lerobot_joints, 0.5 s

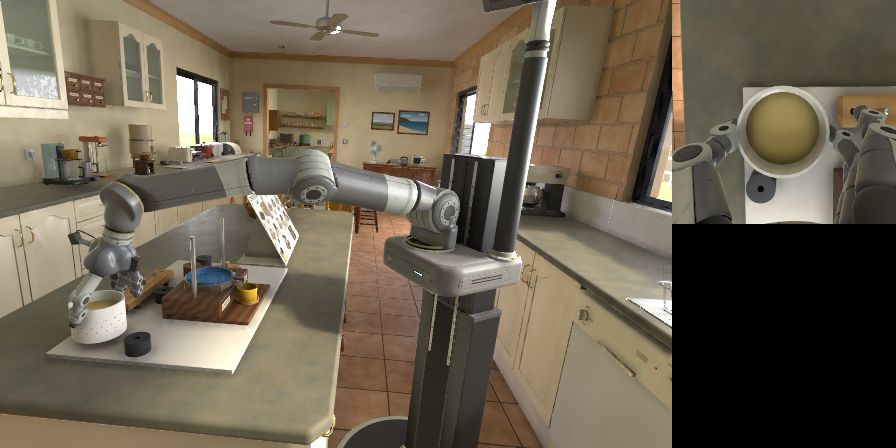R joints -5 72 -43 41 18 68 86, 888 -175 997, 28 -20 -94, -57 -82 0, 104, tips 0 -66 176, 30 99 175, 0 62 179, -30 100 175. Torso joints 837. Base. Camera 793 796 1426, -46 -85 -24, -89 46 5
{"j1.pos": -4.6, "j2.pos": 72.0, "j3.pos": -43.0, "j4.pos": 40.5, "j5.pos": 17.9, "j6.pos": 68.0, "j7.pos": 85.5, "grip.pos": 69, "thumb_x.pos": 0.0, "thumb_y.pos": -66.2, "thumb_z.pos": 176.0, "index_x.pos": 30.3, "index_y.pos": 98.5, "index_z.pos": 174.8, "middle_x.pos": 0.0, "middle_y.pos": 61.5, "middle_z.pos": 178.5, "ring_x.pos": -30.3, "ring_y.pos": 100.1, "ring_z.pos": 174.5, "t1.pos": 836.9, "forward.pos": 0.0, "left.pos": 0.0, "turn_left.pos": 0.0}

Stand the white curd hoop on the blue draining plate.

{"j1.pos": -7.8, "j2.pos": 60.2, "j3.pos": -48.3, "j4.pos": 56.7, "j5.pos": 18.4, "j6.pos": 68.2, "j7.pos": 83.7, "grip.pos": 59, "thumb_x.pos": 0.0, "thumb_y.pos": -39.2, "thumb_z.pos": 174.7, "index_x.pos": 30.3, "index_y.pos": 94.5, "index_z.pos": 176.2, "middle_x.pos": 0.0, "middle_y.pos": 20.2, "middle_z.pos": 172.6, "ring_x.pos": -30.3, "ring_y.pos": 99.2, "ring_z.pos": 175.0, "t1.pos": 837.2, "forward.pos": 0.0, "left.pos": 0.0, "turn_left.pos": 0.0}
